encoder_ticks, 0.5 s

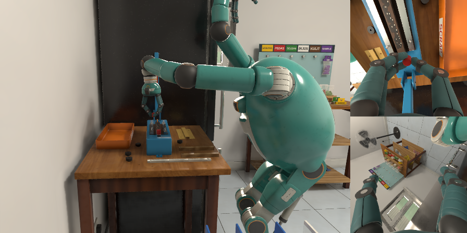R joints 160 -4 41 79 2 115 26, 120 -243 624, -49 -50 -71, 70 26 -66, 126, tips 0 -75 146, 12 74 147, -12 74 147. L joints 115 35 -68 68 -86 99 51, 568 24 122, -7 0 -100, 99 -15 -7, 5, tips 0 12 144, 12 -10 145, -12 -10 146. Torso joints 393. Base. Camera 386 1253 381, 6 -97 -21, -100 -7 1
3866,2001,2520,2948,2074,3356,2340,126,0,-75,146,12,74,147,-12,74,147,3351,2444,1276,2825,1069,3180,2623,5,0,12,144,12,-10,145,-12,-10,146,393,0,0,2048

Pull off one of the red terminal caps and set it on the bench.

3866,2001,2520,2947,2074,3357,2340,126,0,-75,146,12,74,147,-12,74,147,3339,2485,1273,2751,1025,3160,1854,0,0,-1,138,12,-2,142,-12,-2,142,393,0,0,2048
